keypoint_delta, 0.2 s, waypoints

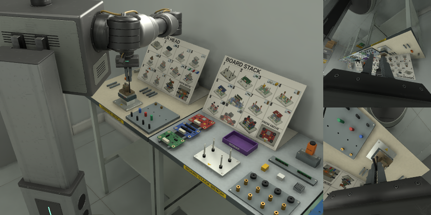R -175 754 1433, 0 100 -1, -100 0 -4, 4. L -599 667 1446, 69 71 -17, 24 1 97, 22. Base. Camera 1774, -1 54 84, 100 1 0

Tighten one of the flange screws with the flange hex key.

R501495499493500503502500501 L500500500 B500500500
